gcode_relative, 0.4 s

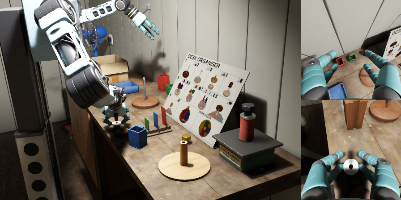R 230 -7 39, 0 67 -74, 100 -1 0, 33, tips 19 -24 131, 19 24 131, -19 27 132, -19 -26 132. L 470 359 330, 67 -11 -73, -15 -99 0, 65, tips 19 41 131, 19 -41 131, -19 -41 131, -19 41 131. Base. Camera 219 -1254 567, 12 93 -34, 99 -15 -5

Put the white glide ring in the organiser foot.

T1 G91 G1 X36.9 Y54.4 Z56.2 A0.4 B-0.1 C-10.0 S33.7
T1 M100 (middle) 0.0 -1.3 -0.9
T1 M100 (ring) 0.0 1.4 -0.3
T2 G91 G1 X-0.1 Y-0.3 Z0.2 A0.0 B0.0 C0.0 S65.8
